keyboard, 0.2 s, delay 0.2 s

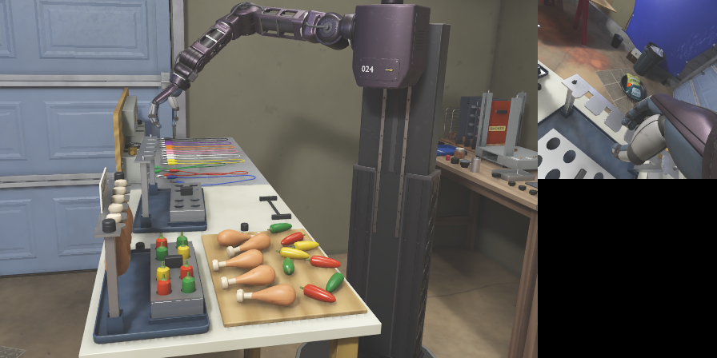R -298 256 1525, 10 99 -6, -97 9 -21, 30, tips 13 18 104, 18 60 105, 3 62 105, -10 64 102, -23 65 92. Base. Camera 535, 1 27 96, 100 -2 0

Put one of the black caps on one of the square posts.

> d7 f10 s6 q2 z4
